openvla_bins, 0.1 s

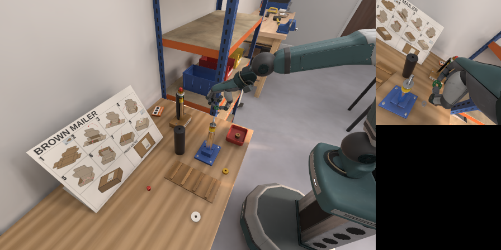R 118 -69 700, -12 80 58, -84 -40 37, 9, tips 17 28 107, 18 62 108, 6 44 67. Base. Camera 1440, 3 -72 -70

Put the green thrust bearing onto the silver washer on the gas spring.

125 133 114 127 124 122 19 128 128 128 128 128 128 128 128 128 128 128 128
